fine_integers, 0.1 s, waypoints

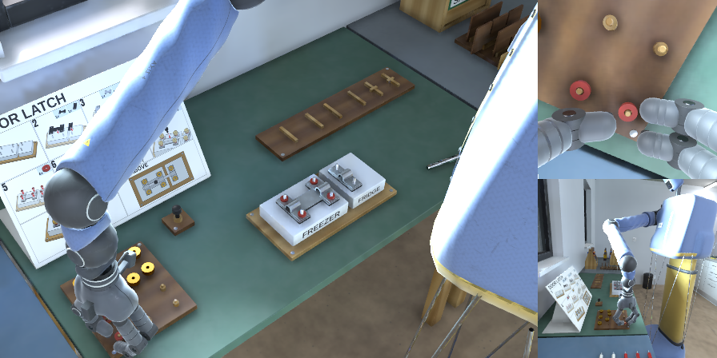R 626 314 25, 0 0 -100, -100 -4 0, 18, tips 0 -21 158, 15 19 160, -15 19 160. Base. Camera 48 766 1111, 36 -61 -71, -86 -52 1
62581,31418,2546,-22657,21700,39,1775,0,-2085,15847,1517,1935,16016,-1517,1944,16007,0,0,0

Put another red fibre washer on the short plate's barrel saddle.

62570,31459,2476,-22610,21778,33,779,0,-1585,15847,1517,1485,16016,-1517,1494,16007,-20,25,1
